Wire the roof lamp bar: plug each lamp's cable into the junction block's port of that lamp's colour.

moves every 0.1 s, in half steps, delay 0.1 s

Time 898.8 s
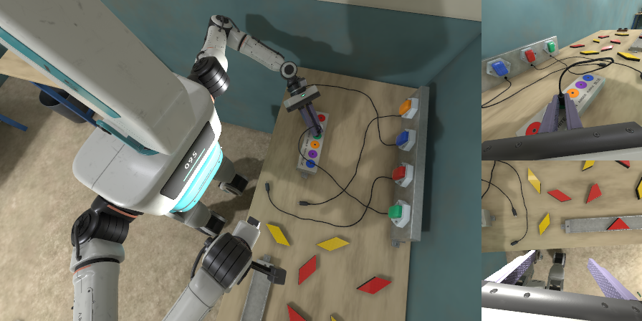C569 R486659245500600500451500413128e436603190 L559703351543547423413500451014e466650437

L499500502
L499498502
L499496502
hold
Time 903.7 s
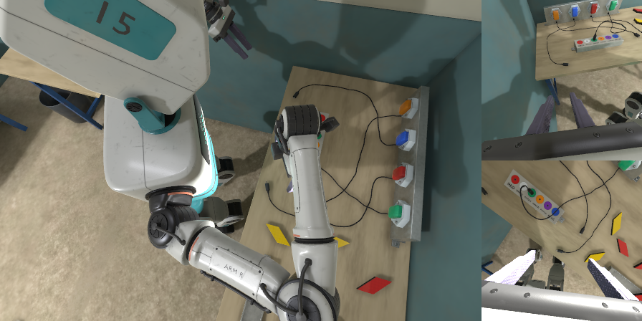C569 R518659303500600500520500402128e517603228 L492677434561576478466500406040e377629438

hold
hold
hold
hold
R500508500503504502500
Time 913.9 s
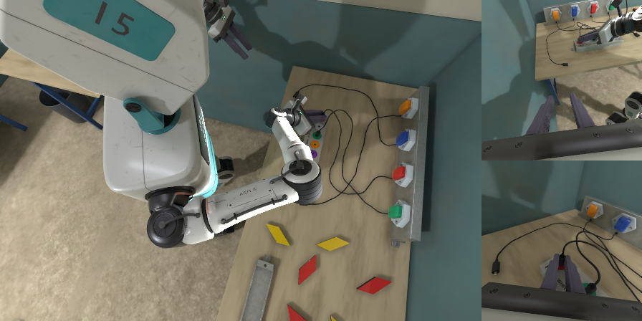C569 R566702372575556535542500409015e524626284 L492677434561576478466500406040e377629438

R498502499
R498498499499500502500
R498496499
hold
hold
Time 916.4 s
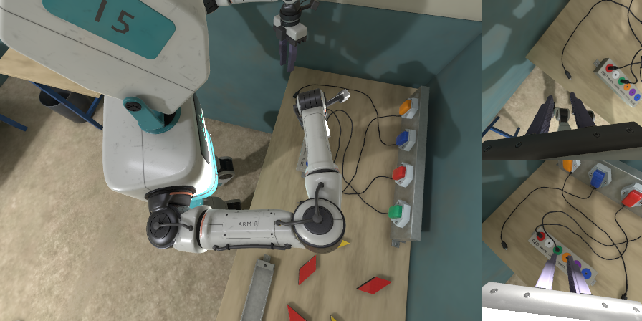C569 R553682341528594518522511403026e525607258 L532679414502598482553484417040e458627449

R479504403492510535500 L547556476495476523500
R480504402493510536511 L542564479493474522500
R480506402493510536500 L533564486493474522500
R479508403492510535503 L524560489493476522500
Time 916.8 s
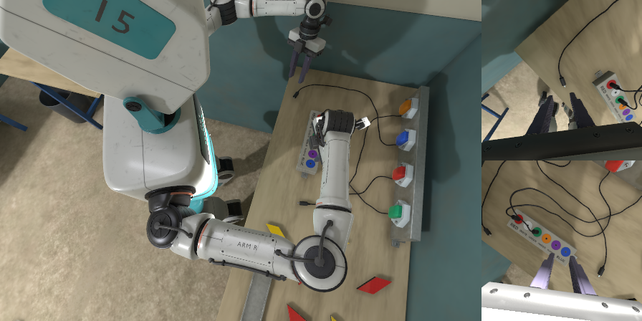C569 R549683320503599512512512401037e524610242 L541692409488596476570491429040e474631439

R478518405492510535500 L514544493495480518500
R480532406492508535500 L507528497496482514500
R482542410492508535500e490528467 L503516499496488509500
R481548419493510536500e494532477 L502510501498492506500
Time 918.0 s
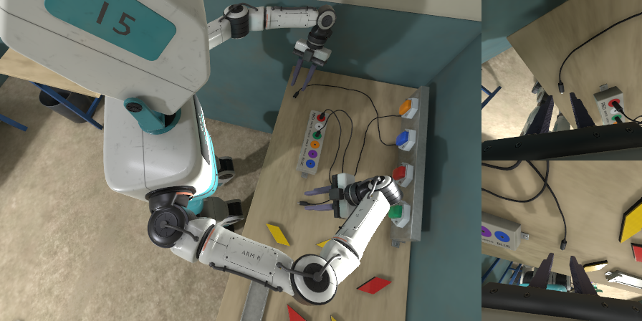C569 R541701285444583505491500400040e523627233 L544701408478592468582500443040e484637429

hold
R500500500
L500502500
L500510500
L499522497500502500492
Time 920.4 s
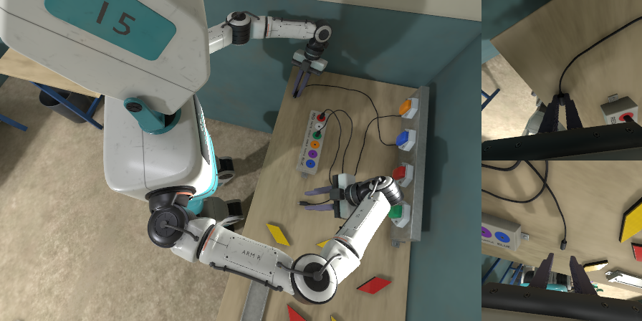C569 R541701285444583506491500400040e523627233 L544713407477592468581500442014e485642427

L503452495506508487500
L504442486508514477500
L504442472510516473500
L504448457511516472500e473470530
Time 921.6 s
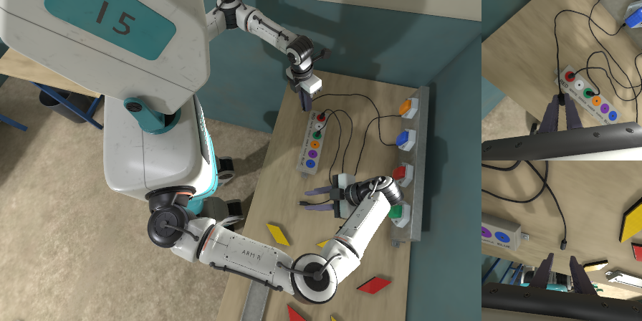C569 R541701285444583506491500400040e523627233 L549691373528596491549478416014e479632435

L506496413511518469500e534500462
L506496413512518470500e538504456
L506494413512518470500e540504450
L505494415512516470500e539502447
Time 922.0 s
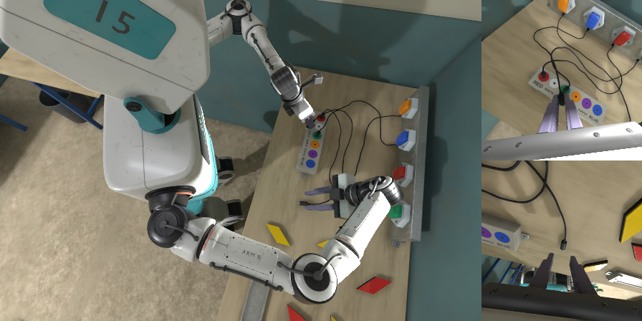C569 R541701285444583505491500400040e523627233 L550690353549587495532477408014e486631427

L505494415511518469500
L505496415511518469500
L505504422512518470500
L503508433512518470500e524512444
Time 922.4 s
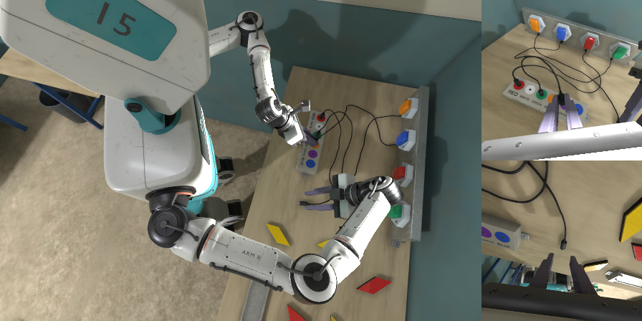C569 R541701285444583505491500400040e523628233 L551689334567574495514480403014e495633414

L500514445512518470500e518512454
L498518458512518470500
L496520473511518469500
L495518485511516469500
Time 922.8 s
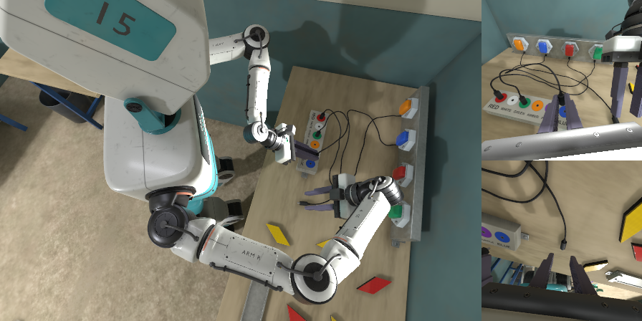C569 R541701285444583506491500400040e523627233 L551692323582557491497489401014e499637403

L495516492510516473500
L495510497510514478500e499510494
L496506500508510484500e500502496
L498504499504506491500
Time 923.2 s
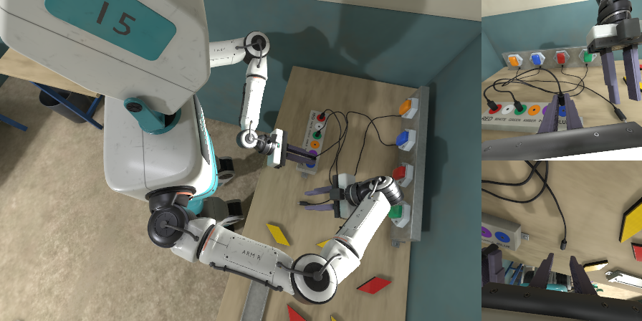C569 R541701285444583506491500400040e523627233 L550695322590541485484498401014e499641401

L500502500502502497500
hold
hold
L500504500
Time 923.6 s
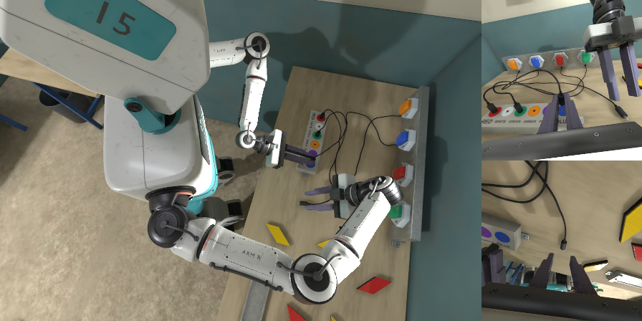C569 R541701285444583506491500400040e523627233 L550696322591539484483500401014e499641401

L502510501
L502514501
L500516500
L500514500
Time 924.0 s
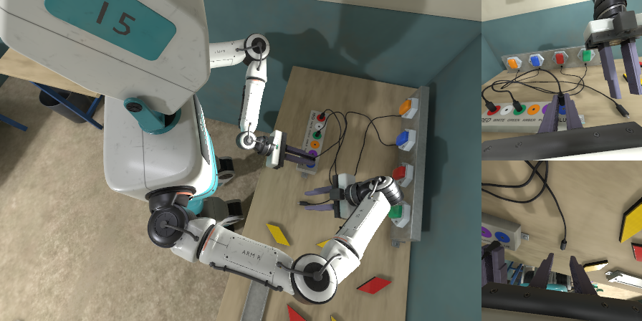C569 R541701285444583506491500400040e523627233 L550698322591539484483500401014e499642401

L500512500
L500514500
L498514499
L497518501501500503500e500502496
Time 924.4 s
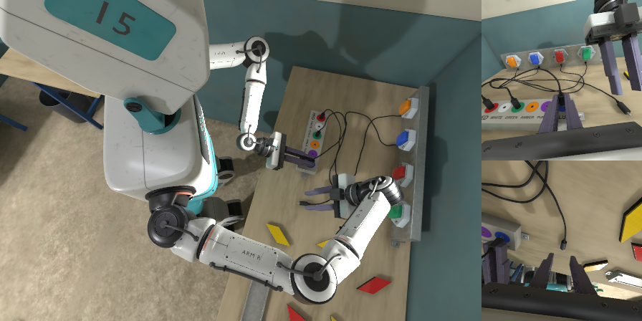C569 R541701285444583506491500400040e523627233 L550701322591539484483500401014e498645401

L496526500501500506500
L496528502
L494534501502500508500
L494534501
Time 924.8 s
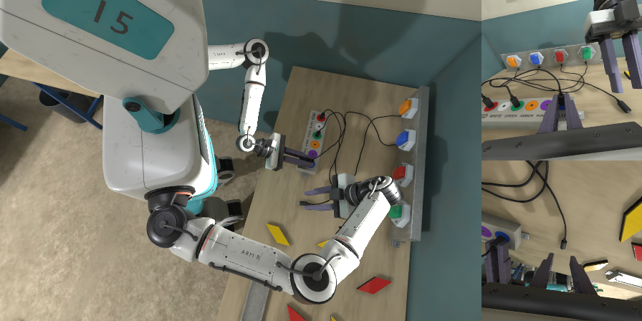C569 R541701285444583506491501400040e523627233 L550702322591538485483500401014e498646400

hold
L496522502
L497514501502502508500
L497508501501502506500
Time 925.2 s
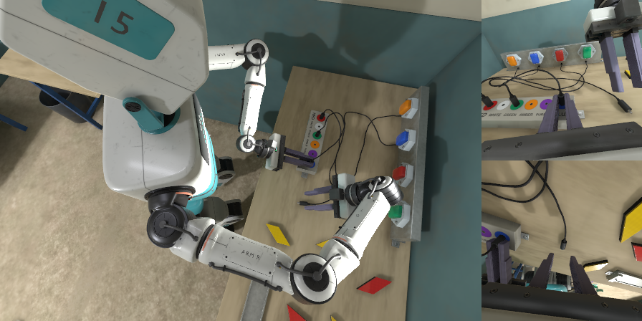C569 R541701285444583506491500400040e523627233 L550702322591538485483500401014e498646400

L500502500
L500498500501500503500
L500496500
hold
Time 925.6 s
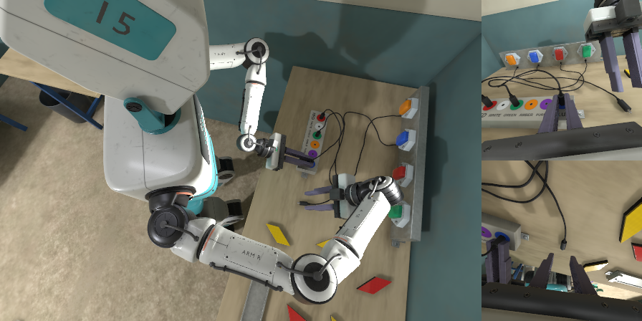C569 R541701285444583506491500400040e523627233 L550703322590540484483500401014e498646400

hold
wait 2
R500510500498502499500 L500496500499500497512
R497522501498504499493
R497536501500504500500
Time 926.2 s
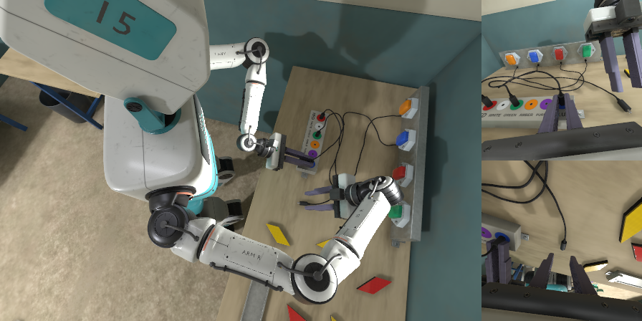C569 R541701285445583506490500400040e523628233 L550702322590540484483500401014e498646400

R498542499500502500491 L500496500500500500500
R500540500
R500534500 L497496501
R500522500 L489500502e502496497
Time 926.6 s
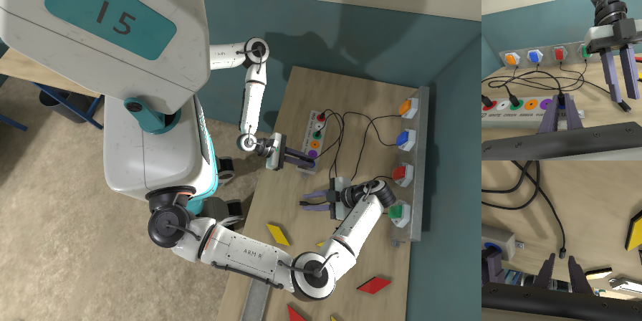C569 R541710285444583506489500401031e523632234 L550702322590540484483500401025e498645401

R500514500500502500469 L482496502
L473480504501500506500
R500502500 L468462508501498513500
L477444514503496521500e503448521
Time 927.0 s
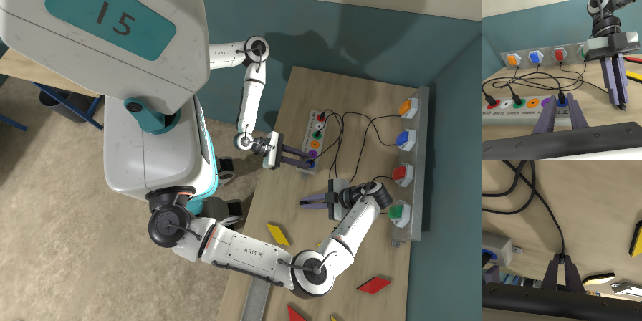C569 R541713285444583507488500401014e523634235 L546700322590541484483500401026e498644401

L487432520504496524500e501432524
L494432532504498524500e491430540
L501442543503498521500
L503460540500498514500
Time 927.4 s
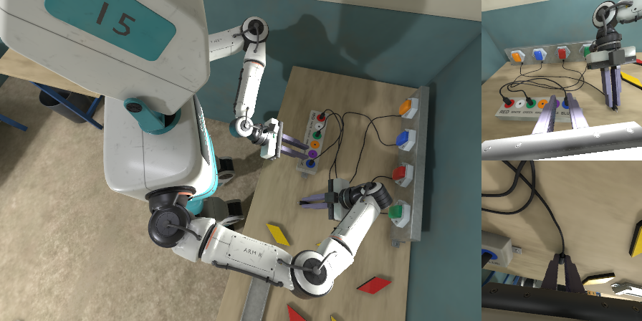C569 R541713285444583507488500401014e523634235 L543686327582556487485499401026e498631408

L503480528501498510500
L502492516
L501498506500500500500
L500500500
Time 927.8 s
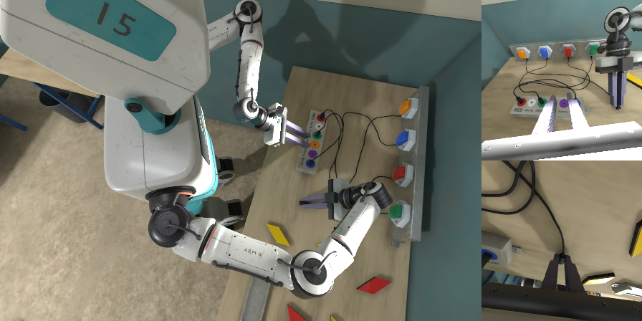C569 R541713285444583507488500401014e523634235 L543680333577562488486499401026e494625415

hold
hold
hold
R500488500 L501498513501500503500
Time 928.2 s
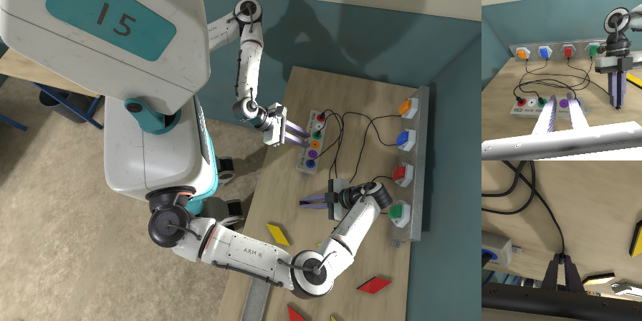C569 R541713285444583507488500401014e523634235 L543680333578562488486499401026e494625415

R500470500501498498500 L504494531502500508500
R501442503502498489500e494458477 L504494560501498513500e464476555
R502422508501496479500 L503496583502498518503e448472569
R505418518501494472500 L504500598502498523500e435476575
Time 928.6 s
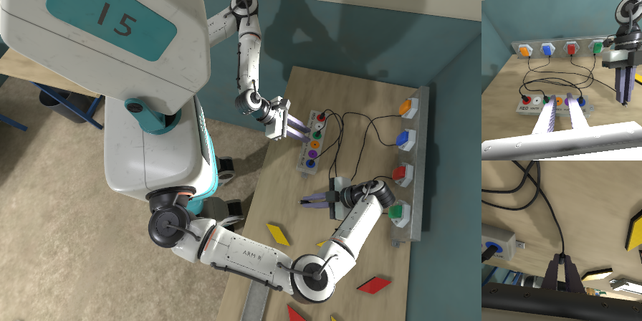C569 R541706285447585507489501401014e522629232 L544679341574566489487499401026e490622422

R509424527502494468500 L505500606504496524507e429482576
R513434542503494466500 L508500610504496524500e430484564
R517448551503494466500 L506502611503498525511e434488550
R519466560502494468500 L506502611503498525500e441492540
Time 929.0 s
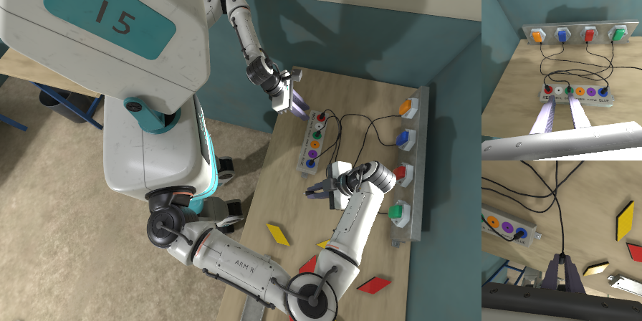C569 R543689291469595506494505400014e519617226 L545679363562578492489499401033e475618438

R521476564503494466500 L508500610503496525503e452496531
R520486565503494466500 L505502610504496527500e466496519
R520492565504494464500 L505500603506498528500e483492508
R521496564502494463500 L502502578506498528500
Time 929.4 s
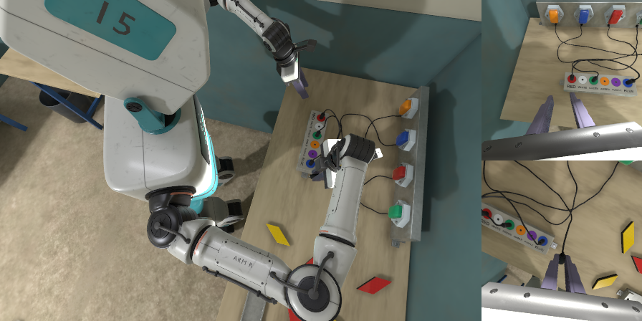C569 R547684305494600507500507400014e520611231 L546679388545589495491498400040e463617445

R521496564503494466500 L502502549505496525500
R520494565503492466500 L502500523502498518500
R520494565504492464500 L500500507502498511500
R518494564504494464500
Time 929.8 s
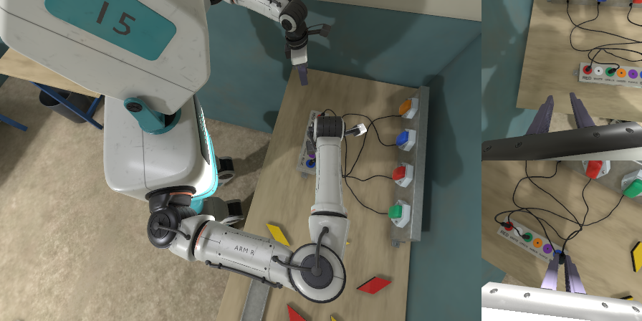C569 R551683319521597509507508401014e522607240 L547679400528596497493499400040e465615444

R517498561501494465500 L498500499502500501500
R517504559501494465500 L500500500
R516510556503494466500
R511524545503494466500
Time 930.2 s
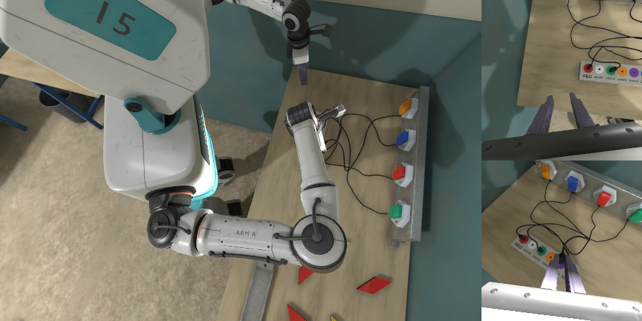C569 R555682333546588512514506401014e524605252 L546679400526597498494500400040e467615443

R506536535502494463500
R502542523502492463500
R499542513503492466500
R497534505503494469500
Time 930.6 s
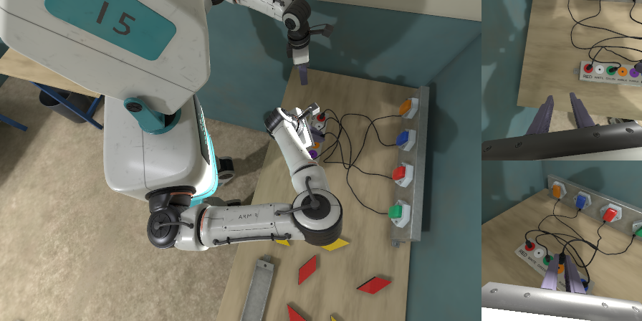C569 R557690341567573516520503402014e525609263 L546679400526597499494500400040e467615443

R494524501501494472500
R494514501500496481500e500514526
R497508501500498488500
R500502500
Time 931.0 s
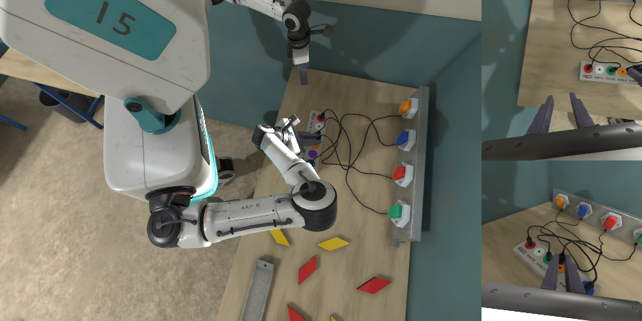C569 R556695342579558520524501403014e526615270 L546679400526597499494500400040e467615443

hold
hold
hold
R500500500
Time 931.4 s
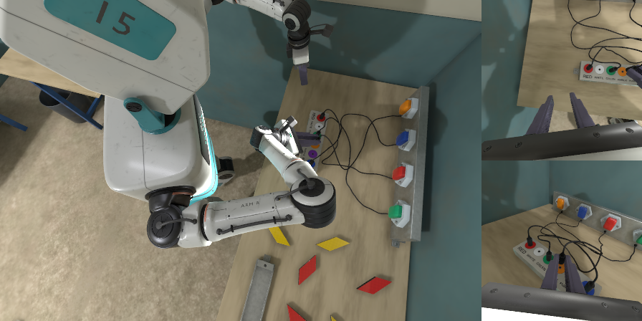C569 R556696342580556520525500403014e526616271 L546679400526597499494500400040e467615443

hold
R500506500
R500510500
R500514500
R500516500
R500516500
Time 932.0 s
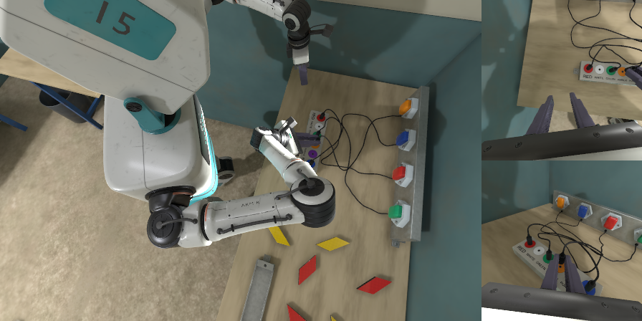C569 R556698342580556520525500403014e526617271 L546679400526597499494500400040e467615443

R500514500
R500512500
R498512499
R497518498499500502500
